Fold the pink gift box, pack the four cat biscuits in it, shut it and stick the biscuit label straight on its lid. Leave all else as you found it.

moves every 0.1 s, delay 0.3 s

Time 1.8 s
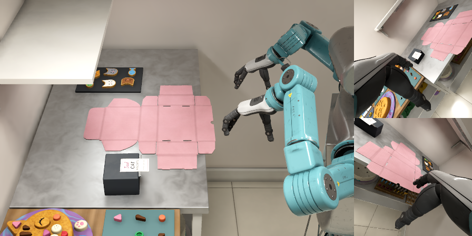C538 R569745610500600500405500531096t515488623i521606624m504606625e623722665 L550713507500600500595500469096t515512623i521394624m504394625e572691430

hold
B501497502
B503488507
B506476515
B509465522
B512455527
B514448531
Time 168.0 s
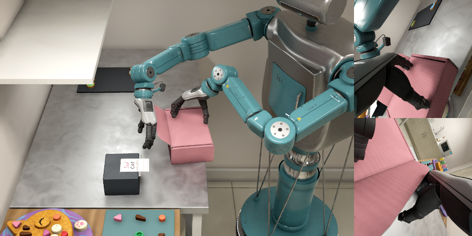C538 R472774576475596489534498406076t515501624i521592625m504592625e518729657 L513767596493599487594503465096t515509623i521394624m504393625e578738534

hold
Ri500500499 Lt501499501
hold
hold
Lt502498500
hold
hold
Ri501500501
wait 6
Ri499499500
hold
hold
hold
hold
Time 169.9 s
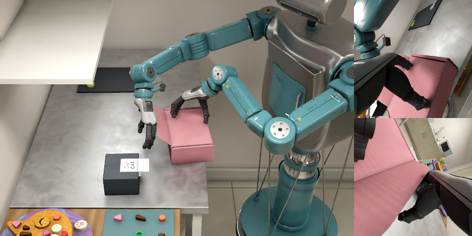C538 R472774576475596489534498406076t515501624i521592625m504592625e518729657 L513767596493599487594502465096t516509622i521394624m504393625e578738534

Ri501500500
hold
hold
Ri500501499
Lt501499501
hold
hold
hold
Ri500500501
hold
hold
Lt500499500
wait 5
Ri501499500
hold
hold
hold
hold
Ri500500499
hold
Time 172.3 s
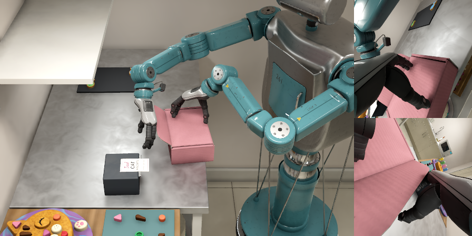C538 R472774576475596489534498406076t515501624i521592625m504592625e518729657 L513767596493599487594503465096t516509623i521394624m504393625e578738534

Ri499501500
hold
hold
hold
hold
hold
hold
Ri501499500
hold
hold
hold
hold
hold
hold
Ri500501500
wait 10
Ri500499500
hold
Lm500501500
hold
hold
hold
hold
hold
Ri500501500
Lm501500500
hold
hold
R497500501t500499500i500501500m500501500
R493499503t500494500i500508500m500507500
R490495505t500489499i500510500m500512500
R489491509t500489499i500508500m500512500 Lm499500500
R490482520i500505499
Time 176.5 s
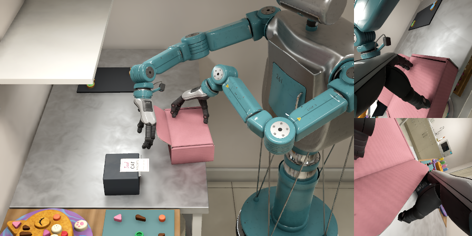C538 R470774577475596489534498406085t515497624i521598626m504597625e518729657 L513767596493599487594503465096t516509623i521394624m505394625e578738534

R492473532500499500500 Lt501499500
R496467540501497499500t500499500
R503465543502495497500
R513468544504491494500e496485533
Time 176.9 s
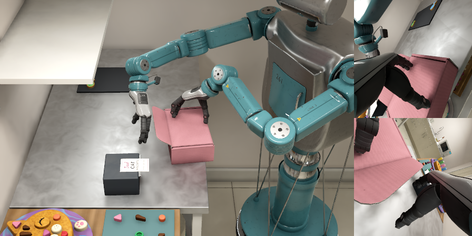C538 R467767585475596489535498406096t515488623i521604625m504606625e516726662 L513767596493599487594502465096t516509623i521394624m504394625e578738534

R522470543505488492500 L500500500
R528473542506485491500 L500495500
R530474541507484491500 L501488500
R529476538506485491500 L503481501t500502500
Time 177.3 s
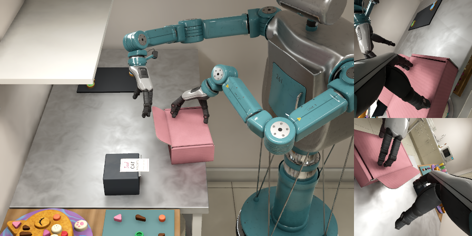C538 R472753603482598491546500411096t515488623i521605624m504606625e514720677 L513767596493599487594502465096t516509623i521394624m504394625e578738534

R526478534506487491500 L504477501t499503500
R520484526505490493500 L505476501t499503500
R513490517503493495500 L506477501t499502500
R507495508 L505483501
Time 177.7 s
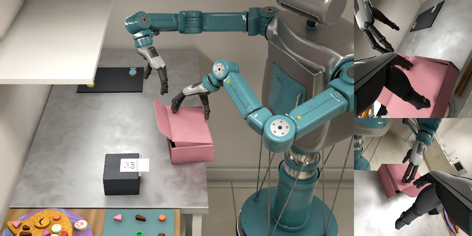C538 R484742620496600497564500423096t515488623i521605624m504606625e514717685 L514759596492599488594503465096t516510623i521394624m504394625e577735534

R503498502501499499500 L503490500
L501496500
hold
hold
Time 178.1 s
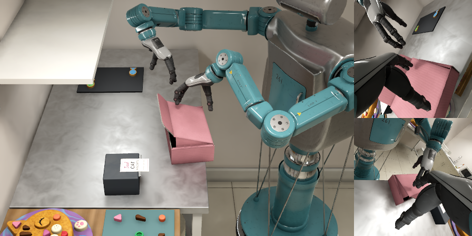C538 R488739625500600500568500427096t515488623i521605624m504606625e514716687 L516752596492599488594503465096t515512623i521394624m504394625e576731534

hold
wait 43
L509490483
L518481465500501500500
L522481452501503499500e526493459
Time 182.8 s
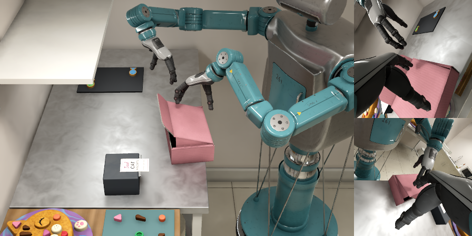C538 R488739625500600500568500427096t515488623i521605624m504606625e514716687 L516752596492599488594503465096t515512623i521394624m504394625e576731534

R502500497 L523488447502505498500
R511502485500499500500 L522495443503506497500
R522504469500497500500e499502489 L521500442504508496500
R530504459500497500500e498502483 L521501441504508496500
